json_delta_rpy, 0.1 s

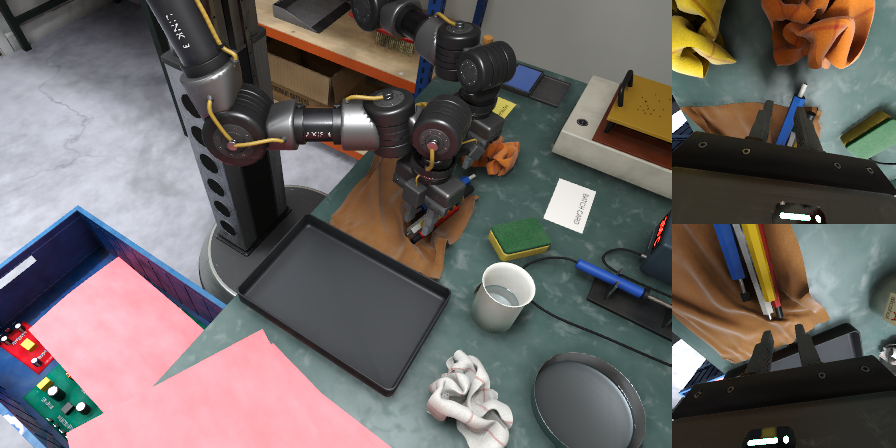R 466 -122 77, 0 -5 -100, 97 -23 2, 31. L 453 82 65, 0 0 -100, 97 -25 0, 30. Base. Camera 637 -634 741, -35 51 -79, 83 56 0

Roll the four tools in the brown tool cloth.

{"right": {"position": {"x": -7.4, "y": -3.1, "z": -1.4}, "rotation": {"roll": 0.3, "pitch": -0.1, "yaw": 0.6}, "grip": 0.24}, "left": {"position": {"x": -7.6, "y": -3.4, "z": -0.7}, "rotation": {"roll": 0.0, "pitch": 0.0, "yaw": 1.1}, "grip": 0.23}}
